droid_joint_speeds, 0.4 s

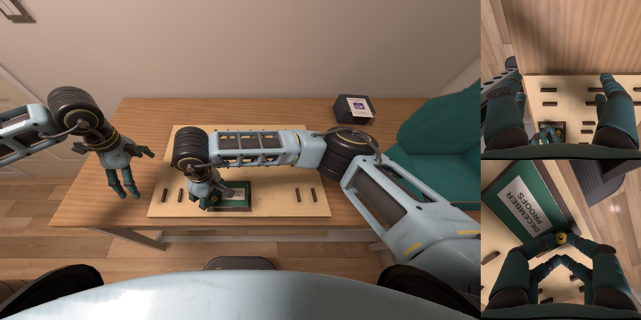R joints 71 1 -86 99 -108 97 128, 323 94 56, 0 -1 -100, -86 52 0, 11, tips 18 -13 130, 19 14 130, -19 5 128, -19 -5 128. L joints 91 80 -92 129 -91 89 48, 368 294 110, 0 0 -100, 100 -1 0, 112, tips 19 65 131, 19 -65 131, -19 -66 131, -19 65 131. Torso joints 690. Base. Head 0 56. Camera 124 2 538, 56 0 -83, 0 -100 0

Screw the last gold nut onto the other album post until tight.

[0.00, 0.00, 0.00, -0.01, 0.00, 0.00, 0.03, 0.92, 0.000, -0.040, 0.016, 0.000, 0.066, 0.033, 0.000, 0.046, 0.022, 0.000, -0.044, 0.024, 0.00, 0.00, 0.00, 0.00, 0.00, 0.00, 0.00, 0.00, 0.000, 0.000, 0.000, 0.000, 0.000, 0.000, 0.000, 0.000, 0.000, 0.000, 0.000, 0.000, 0.000, 0.000, 0.000, 0.000, 0.00, 0.00]
